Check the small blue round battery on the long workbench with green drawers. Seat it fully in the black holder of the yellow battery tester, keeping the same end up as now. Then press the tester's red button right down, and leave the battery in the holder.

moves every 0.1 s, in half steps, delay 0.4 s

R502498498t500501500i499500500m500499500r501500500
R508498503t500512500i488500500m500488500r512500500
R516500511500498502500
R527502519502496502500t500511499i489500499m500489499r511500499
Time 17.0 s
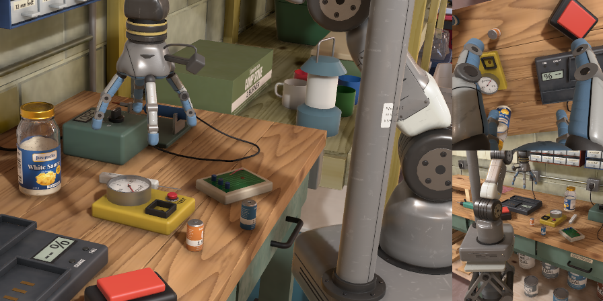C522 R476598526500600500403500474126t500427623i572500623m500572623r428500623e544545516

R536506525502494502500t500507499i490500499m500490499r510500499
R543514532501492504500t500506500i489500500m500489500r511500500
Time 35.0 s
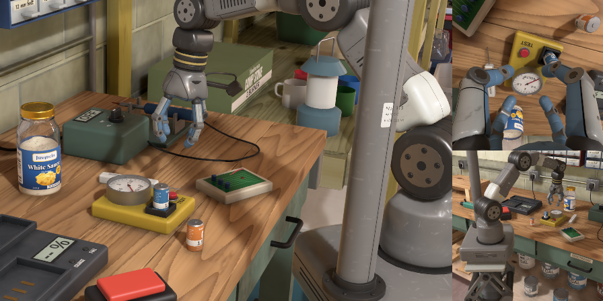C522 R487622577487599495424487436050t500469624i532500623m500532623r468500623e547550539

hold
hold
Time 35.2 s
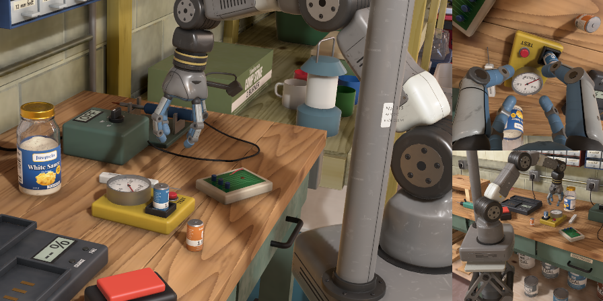C522 R487622577487599495424487436050t500469624i532500623m500532623r468500623e547550539

hold
hold
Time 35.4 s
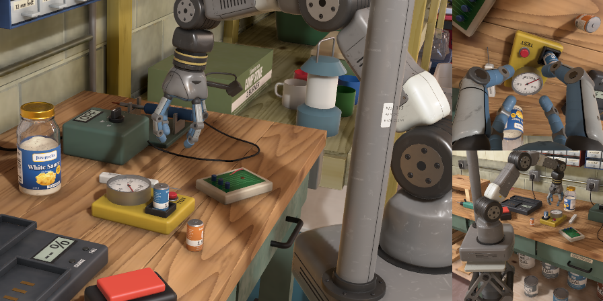C522 R487622577487599495424487436050t500469624i532500623m500532623r468500623e547550539

done
